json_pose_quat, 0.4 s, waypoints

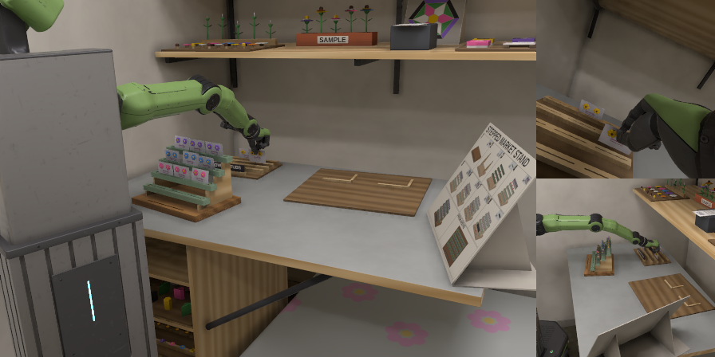R 343 -872 76, 29 -25 -92, 27 -90 33, 0, tips 21 45 123, 21 57 126, 6 34 78, -10 33 67. Base. Camera -1096 331 559, 72 -63 -30, -66 -75 -3
{"arm": {"position": [0.343, -0.872, 0.076], "rotation": [0.150, 0.968, 0.159, 0.127], "gripper": 0.000, "thumb": [0.021, 0.045, 0.123], "index": [0.021, 0.057, 0.126], "middle": [0.006, 0.034, 0.078], "ring": [-0.010, 0.033, 0.067]}, "base": [0.000, 0.000, 0.000]}

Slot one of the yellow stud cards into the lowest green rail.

{"arm": {"position": [0.343, -0.872, 0.096], "rotation": [0.152, 0.968, 0.155, 0.129], "thumb": [0.022, 0.050, 0.121], "index": [0.021, 0.051, 0.124]}, "base": [0.000, 0.000, 0.001]}
